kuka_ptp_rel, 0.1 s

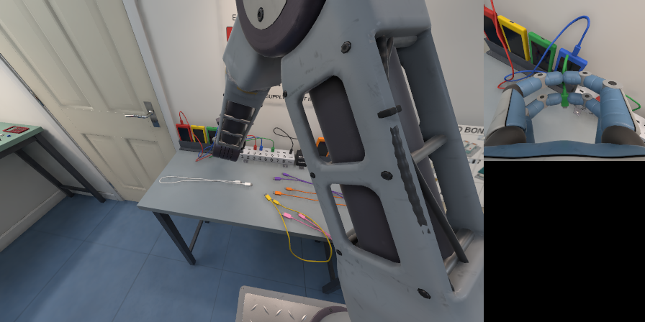R joints -38 36 117 36 -38 53, 866 358 1005, 86 22 -47, 38 -88 29, 0, tips 18 -9 130, 18 5 130, -18 12 130, -18 -12 130. Torso joints 438. Base. Head 9 42. Camera 282 202 1415, 73 11 -67, 15 -99 0

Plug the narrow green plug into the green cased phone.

PTP_REL {A1 -1.37, A2 2.85, A3 -3.92, A4 2.68, A5 -5.48, A6 1.70}
